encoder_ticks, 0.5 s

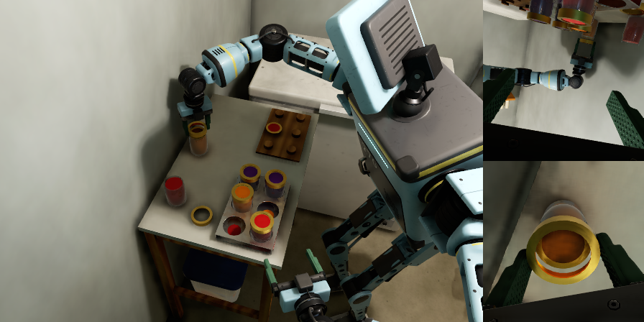R joints 125 50 -112 73 100 -79 -79, 583 -410 115, 0 -1 -100, -98 -18 0, 70. L joints 115 71 -110 108 -6 50 76, 443 199 194, 2 -98 -20, 100 2 0, 100. Torso joints 430. Base. Camera 666 602 1054, -16 -65 -74, -97 23 1
3466,2617,778,2883,3183,1145,1147,70,3355,2857,797,3279,1984,2611,2908,100,430,0,0,2048

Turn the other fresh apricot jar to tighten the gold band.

3449,2616,779,2881,3177,1160,1148,58,3354,2857,797,3279,1984,2611,2908,100,430,0,0,2048
